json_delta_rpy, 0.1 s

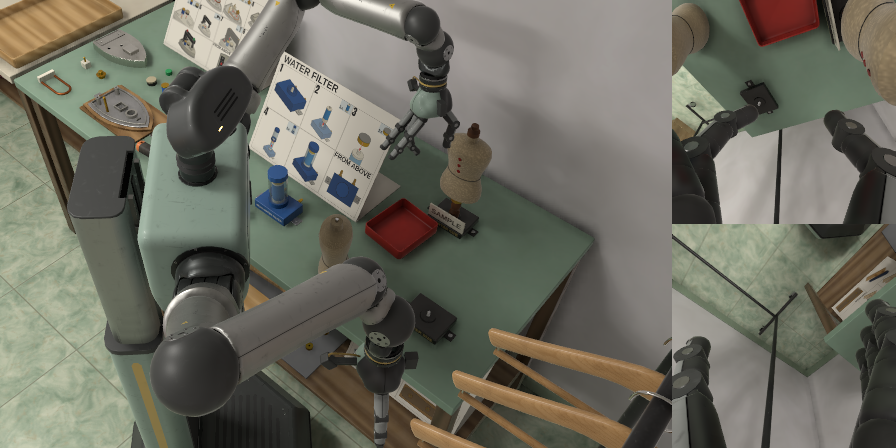R 345 -337 305, -1 1 -100, 0 100 1, 126, tips 0 -75 145, 23 74 147, 0 74 147, -23 74 147. L 539 266 330, 5 -20 -98, 96 27 0, 57, tips 0 45 145, 23 -102 130, 0 -30 147, -23 -102 130. Base. Camera 192 -897 1381, 8 66 -74, 100 -8 4

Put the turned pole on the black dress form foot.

{"left": {"position": {"x": 6.4, "y": 26.6, "z": 3.3}, "rotation": {"roll": -0.6, "pitch": -0.5, "yaw": 8.1}, "grip": 0.36, "thumb": {"thumb_x": 0.0, "thumb_y": -3.0, "thumb_z": 0.0}, "middle": {"middle_x": 0.0, "middle_y": 1.8, "middle_z": 0.1}}}
